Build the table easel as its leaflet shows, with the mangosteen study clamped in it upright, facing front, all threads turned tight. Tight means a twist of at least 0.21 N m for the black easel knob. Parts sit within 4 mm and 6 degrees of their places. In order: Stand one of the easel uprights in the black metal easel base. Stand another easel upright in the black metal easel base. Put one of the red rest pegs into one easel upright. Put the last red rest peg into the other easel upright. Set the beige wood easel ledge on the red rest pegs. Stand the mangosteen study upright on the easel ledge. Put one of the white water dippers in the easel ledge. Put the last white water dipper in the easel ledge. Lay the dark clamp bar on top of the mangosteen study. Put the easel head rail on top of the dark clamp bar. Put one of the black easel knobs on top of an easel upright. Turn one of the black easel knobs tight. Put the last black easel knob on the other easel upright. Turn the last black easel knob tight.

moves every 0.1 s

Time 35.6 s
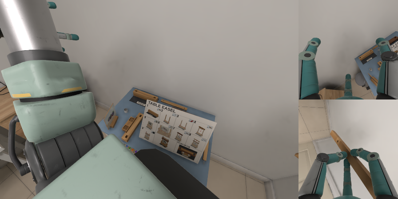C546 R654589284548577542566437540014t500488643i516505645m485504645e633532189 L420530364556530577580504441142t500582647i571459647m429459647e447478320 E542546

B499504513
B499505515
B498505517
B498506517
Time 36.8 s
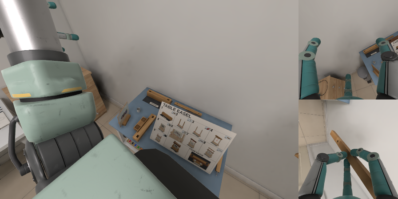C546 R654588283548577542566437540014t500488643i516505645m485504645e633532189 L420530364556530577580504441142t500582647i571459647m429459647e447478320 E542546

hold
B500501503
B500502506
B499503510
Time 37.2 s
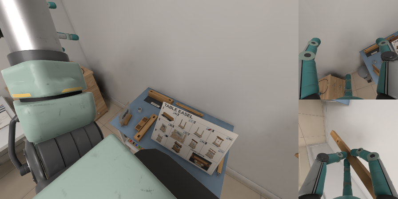C546 R654588284548577542566437540014t500488643i516505645m485504645e633532190 L420530364556530577580504441142t500582647i571459647m429459647e447478320 E542546

B499503509
B499503506
B500505512
B500509527
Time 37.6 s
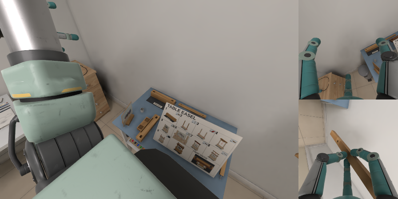C546 R654588283548577542566437540014t500488643i516505645m485504645e633532189 L420530364556530577580504441142t500582647i571459647m429459647e447478320 E542546

B500515545
B500520557
B500523565
B500524566
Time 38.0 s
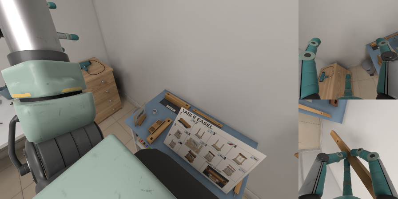C546 R654589284548577542566437540014t500488643i516505645m485504645e632531190 L420530364556530577580504441142t500582647i571459647m429459647e446478321 E541546

B500522561
R500498496 B500518550
R502499494500500500500 B500512535
B500505517
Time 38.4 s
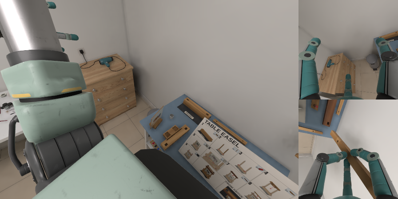C546 R655588283548577542566437540014t500488643i516505645m485504645e635531187 L420531363556530577580503441142t500582647i571459647m429459647e449477318 E542546

B501503512
B503507523
B505514541
B506519555
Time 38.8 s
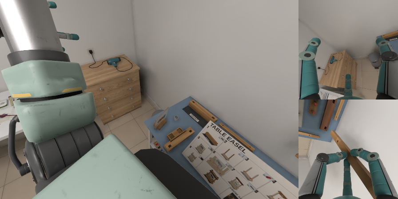C546 R654589284548577543567437540014t500488643i516505645m485504645e631532192 L420529364556530578580505441142t500582647i571459647m429459647e446478323 E541546

B507523564
B507524566
B507522562
B506518552
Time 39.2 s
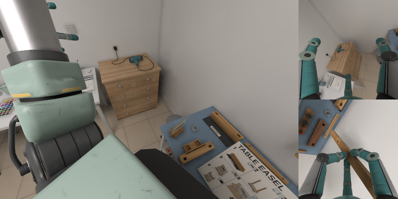C547 R654588283548577542566437541014t500488643i516505645m485504645e634531187 L420531364556531577580503441142t500582647i571459647m429459647e448478318 E542546

B504512537
B501505518
R503500496 B502503512
B505506521
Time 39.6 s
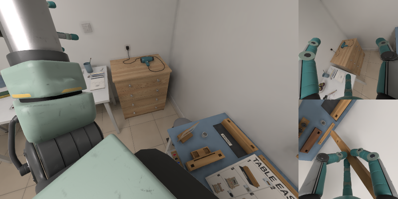C546 R655588283548577542566437540014t500488643i516505645m485504645e634532188 L421530363556530577580504441142t500582647i571459647m429459647e448477319 E542546

B508511539
B511516554
B514519563
B514520566
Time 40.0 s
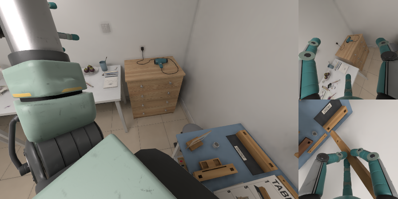C546 R654589284548577542566437540014t500488643i516505645m485504645e632531191 L420530365556530577580504441142t500582647i571459647m429459647e447478322 E542546

B513519563
B511516553
B508511538
B503505520
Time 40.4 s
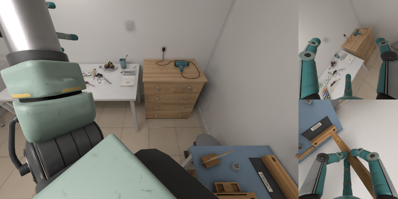C547 R654588283548577542566437540014t500488643i516505645m485504645e634531187 L420531363556530577580503441142t500582647i571459647m429459647e448477318 E542546

hold
hold
hold
hold
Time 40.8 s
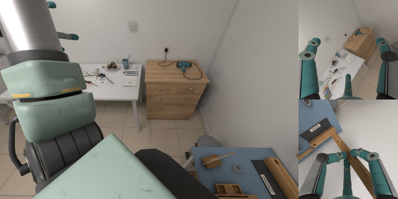C546 R654588283548577542566437540014t500488643i516505645m485504645e633531190 L420530364556530577580504441142t500582647i571459647m429459647e447478321 E542546

hold
hold
hold
hold
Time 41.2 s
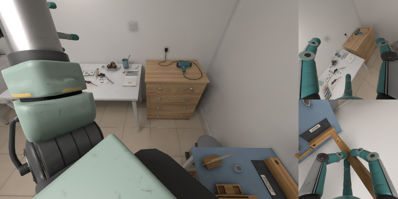C546 R654588283548577542566437540014t500488643i516505645m485504645e633531189 L420530364556530577580503441142t500582647i571459647m429459647e448478319 E542546

hold
hold
hold
hold
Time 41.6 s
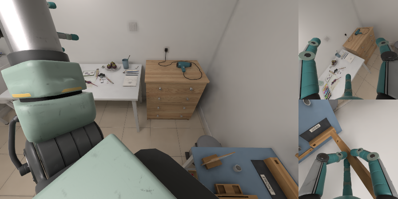C546 R654588283548577542566437540014t500488643i516505645m485504645e633531190 L420530364556530577580504441142t500582647i571459647m429459647e447478320 E542546

hold
E498500
E485498
E459494
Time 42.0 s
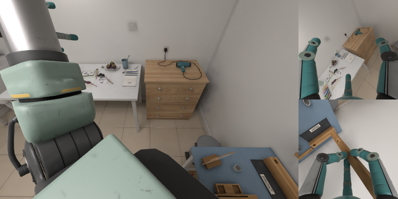C546 R654588285548577543566437541014t500488643i516505645m485504645e634531191 L418530363555530578581504442142t500582647i571459647m429459647e446478319 E541546

E426490
E393486
E367482
E350480
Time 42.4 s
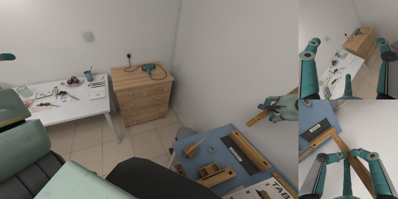C543 R623589337528577557546437562014t500488643i516505645m485504645e639532242 L376531322522530593597504476142t500582647i571459647m429459647e418479292 E519543

E344479
E350480
E367482
E393485
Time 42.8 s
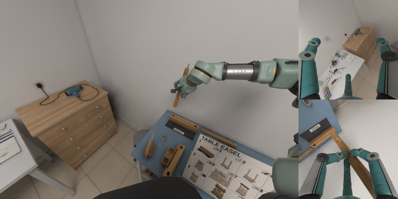C538 R535591388489577563500437577014t500488643i516505645m485504645e605534321 L345533229463530588592504538142t500582647i571459647m429459647e397481230 E483538

E428490
hold
hold
hold
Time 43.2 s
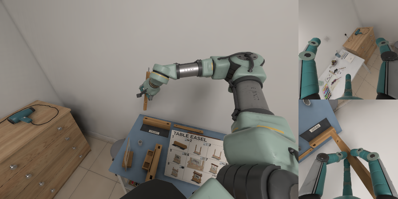C536 R496592391474577558481437575014t500488643i516505645m485504645e579535343 L350534191442530576580504559142t500582647i571459647m429459647e400481204 E469536

hold
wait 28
R500503502500501500500
R500508506499503500500
R499519513499507499500
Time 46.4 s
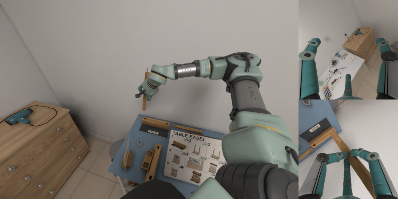C536 R495593392474577558481437575014t500488643i516505645m485504645e578535344 L350534190442530576580504560142t500582647i571459647m429459647e400481204 E468536

R497528519498510498500
R496536525498513498500
R495541529498514498500
R495544531498515498500
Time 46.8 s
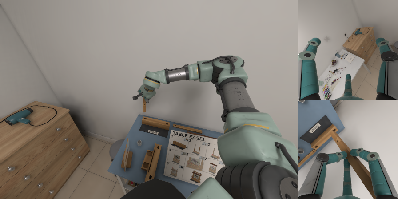C536 R494605400484579559491439579014t500488643i516505645m485504645e569540348 L350534190442530576580504560142t500582647i571459647m429459647e400481204 E468536

R495545532498516497500
R496545532499516497500
R496545531500516497500
R496545531500516498500
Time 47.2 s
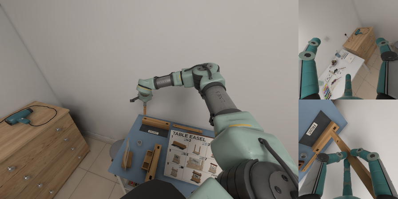C536 R492621412498581559504441581014t500488643i516505645m485504645e555548352 L350534190442530576580504560142t500582647i571459647m429459647e400481203 E468536

R495545531500516498500
R495544529500514498500
R496542525501512498500
R498536518501509499500
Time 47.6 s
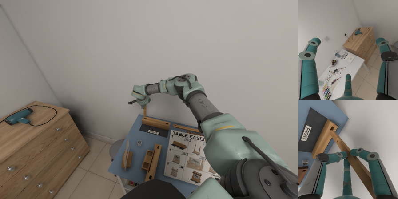C536 R491636422511581558516441579014t500488643i516505645m485504645e539560352 L350534190442530576580504560142t500582647i571459647m429459647e401481203 E468536

R499529511501506499500
R501519505501503500500
R501512501
hold
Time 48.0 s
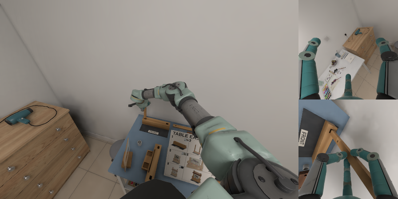C536 R490645425515580558520440578014t500488643i516505645m485504645e532567351 L351534190442530576580504560142t500582647i571459647m429459647e401481203 E468536

hold
R501499499
hold
hold
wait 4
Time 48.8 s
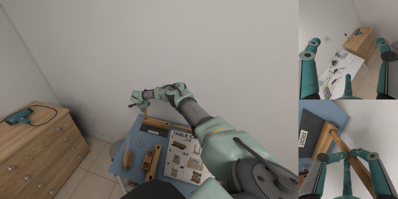C536 R490646425514580558520440578014t500488643i516505645m485504645e532568351 L350534190442530576580504560142t500582647i571459647m429459647e401481203 E468536

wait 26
R500499498
R499500497
R500501497500501500500
R501502498
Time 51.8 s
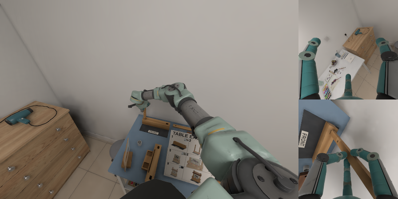C536 R490646425515580558520440578014t500488643i516505645m485504645e532568351 L350534190442530576580504560142t500582647i571459647m429459647e401481203 E468536

R503502500
R503502500
R503501500
hold
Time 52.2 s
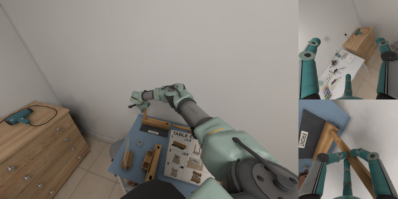C536 R490647425515580558520440578014t500488643i516505645m485504645e531569351 L350534190442530576580504560142t500582647i571459647m429459647e401481203 E468536

R502500500
hold
R502500499
R502500499
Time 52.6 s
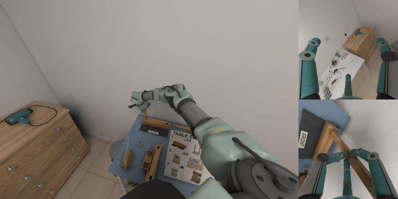C536 R490648425515580558521440578014t500488643i516505645m485504645e531569351 L350534190442530576580504560142t500582647i571459647m429459647e401481203 E468536

hold
R502500499
hold
R502500499
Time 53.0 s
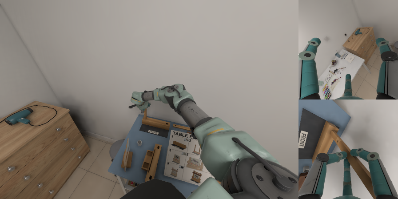C536 R491648425515580558521440578014t500488643i516505645m485504645e531570351 L350534190442530576580504560142t500582647i571459647m429459647e401481203 E468536

R501501499
R501503498
R500504498
R500505498
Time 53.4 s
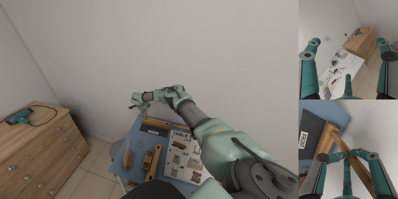C536 R491650425515580558521440578014t500488643i516505645m485504645e531571351 L350534190442530576580504560142t500582647i571459647m429459647e401481203 E468536

R500505499
R501505499
R501505499
R501505499
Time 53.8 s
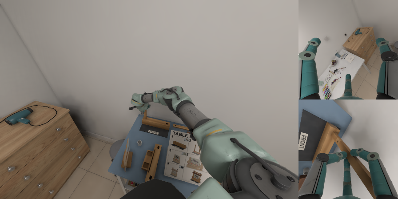C536 R490652425515580558520440578014t500488643i516505645m485504645e530572350 L350534190442530576580504560142t500582647i571459647m429459647e401481203 E468536

R501505499
R502505499
R502505499
R502505499
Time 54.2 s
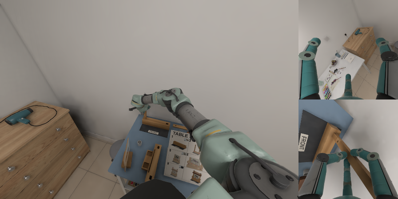C536 R490654425515580558520440578014t500488643i516505645m485504645e529574350 L350534190442530576580504560142t500582647i571459647m429459647e401481203 E468536

R501505499
R501506498
R501506498
R501505499
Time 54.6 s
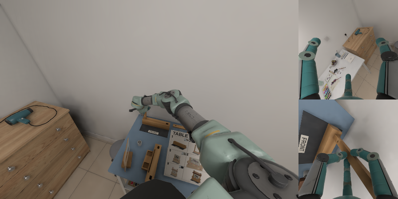C536 R490657425515580558520440578014t500488643i516505645m485504645e528576349 L350534190442530576580504560142t500582647i571459647m429459647e401481203 E468536

R501505499
R501505499
R501505499
R501505499
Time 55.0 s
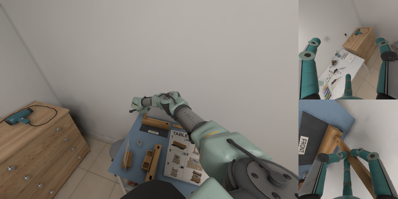C536 R490659425515580558520440578014t500488643i516505645m485504645e527578348 L350534190442530576580504560142t500582647i571459647m429459647e401481203 E468536

hold
hold
Rm510498496
hold
R502499499
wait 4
R502499499
hold
hold
R502499499
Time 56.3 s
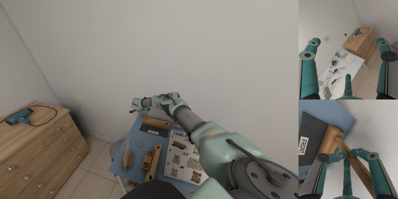C536 R491660425515580558520440578014t500488643i516505645m485504645e527579348 L350534190442530576580504560142t500582647i571459647m429459647e401481203 E468536

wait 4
Rt500499500
Rt500495502i495501498m504501498
Rt500489504i502505501m497506501
Rt500487504i506507502m493508502
Ri506507502m493508502
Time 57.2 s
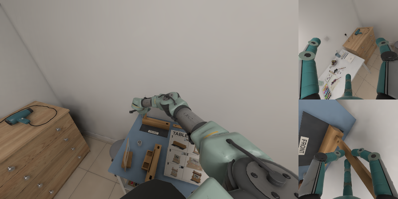C536 R491660425515580558520440578025t500479646i518509646m482509646e527579348 L350534190442530576580504560142t500582647i571459647m429459647e401481203 E468536

Ri505505501m494506501
Ri502502500m497502500
Rm499500500
R501497498
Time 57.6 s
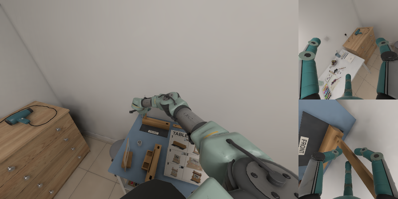C536 R491660425515580558520440578036t500474647i522513647m477513646e527579348 L350534190442530576580504560142t500582647i571459647m429459647e401481203 E468536

R501495497
R500490493
R499482487
R497476483
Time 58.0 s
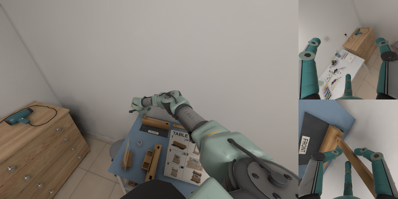C536 R490658423515580558520440578036t500474647i522513646m477513647e529576349 L350534190442530576580504560142t500582647i571459647m429459647e401481203 E468536

R497475482
R498480485
R500487490
hold
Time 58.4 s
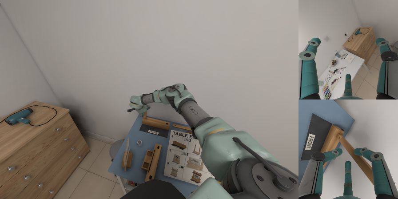C536 R489651419515580558520440577036t500474647i522513646m477513647e533569351 L350534190442530576580504560142t500582647i571459647m429459647e401481203 E468536

hold
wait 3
R500498499
hold
hold
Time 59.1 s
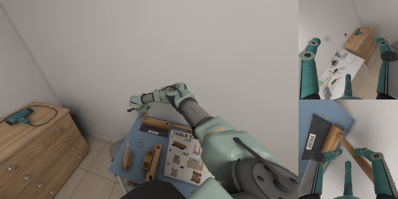C536 R489650418515580558520440578036t500474647i522513646m477513647e533569351 L350534190442530576580504560142t500582647i571459647m429459647e401481203 E468536

hold
hold
B498498500
R501499499 B492493500
B485487499
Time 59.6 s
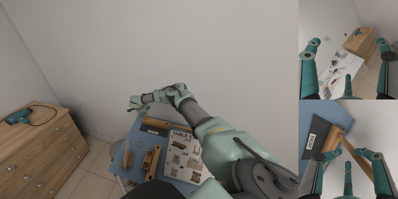C536 R489650418515580558520440578036t500474647i522513646m477513647e534569351 L351534190442531576580503560142t500582647i571459647m429459647e402481203 E468536

R505497498500500501500 B477480499
R506497498 B471474499
B464468498
B459463498
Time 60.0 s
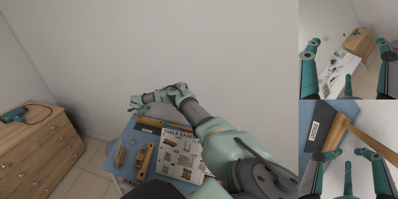C536 R490650418515580558521440578036t500474647i522513646m477513647e535568351 L352534190442530576580504560142t500582647i571459647m429459647e403481203 E468536

B454459498
B451457498
B449455497
B447453497
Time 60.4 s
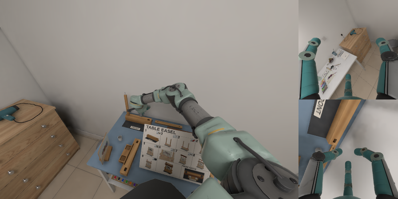C536 R489650418515580558521441578036t500474647i522513646m477513647e533569351 L351534190442530576580504560142t500582647i571459647m429459647e401481203 E468536

B446452498
B446452498
B448454498
B451456498
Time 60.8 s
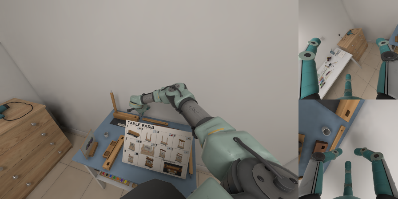C536 R488650418515580558521441578036t500474647i522513646m477513647e532569351 L350533190442530576580504560142t500582647i571459647m429459647e400481203 E468536

B455460498
B459464498
B465469498
B471474499
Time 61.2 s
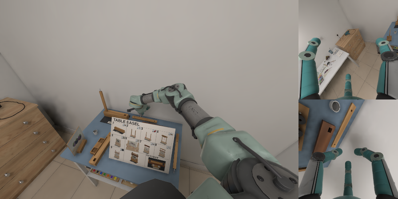C536 R488650419514580558521441578036t500474647i522513646m477513647e531569351 L350533190442530576580504560142t500582647i571459647m429459647e399481204 E468536

B477480499
B484486499
B492493499
hold
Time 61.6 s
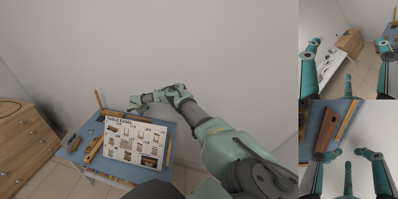C536 R487650419514580558521441578036t500474647i522513646m477513647e530569352 L350533190442530576580504560142t500582647i571459647m429459647e398481204 E468536

hold
hold
hold
hold
